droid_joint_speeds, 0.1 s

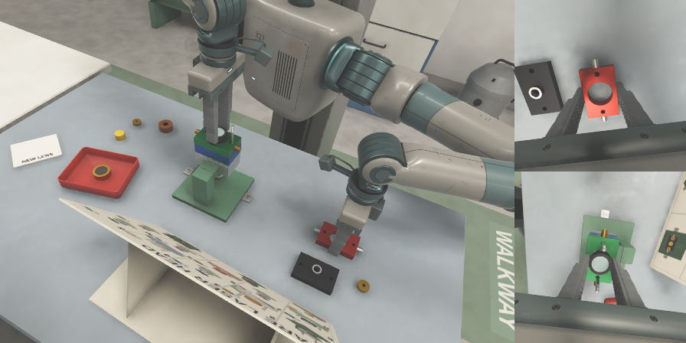R joints 134 3 -106 105 -48 70 -19, 420 96 1031, -1 0 -100, 96 29 0, 39. L joints 124 87 -118 144 -84 92 -17, 336 406 864, 0 0 -100, -96 -29 0, 55. Torso joints 578. Camera 791 497 1495, -54 -41 -73, -68 73 9

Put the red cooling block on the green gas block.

[-0.02, -0.01, -0.02, 0.02, -0.03, -0.04, 0.02, 0.78, 0.00, 0.00, 0.00, 0.00, 0.00, 0.00, 0.00, 0.65, 0.000]
